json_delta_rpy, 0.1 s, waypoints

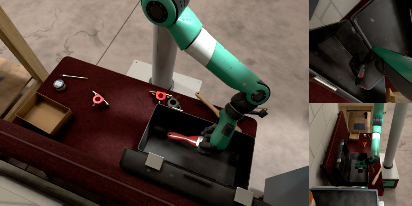R 243 288 106, -1 -41 -91, 100 0 -1, 27, tips 21 27 153, 22 92 154, 8 56 78. Camera 543 188 844, -46 -15 -88, -36 93 2

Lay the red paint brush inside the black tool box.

{"arm": {"position": {"x": -4.7, "y": 8.0, "z": -16.0}, "rotation": {"roll": 2.9, "pitch": -0.1, "yaw": 0.2}, "grip": 0.09, "thumb": {"thumb_x": 1.9, "thumb_y": 20.1, "thumb_z": -4.2}, "index": {"index_x": 2.6, "index_y": -19.6, "index_z": -3.7}, "middle": {"middle_x": 0.0, "middle_y": 0.0, "middle_z": -0.1}}}
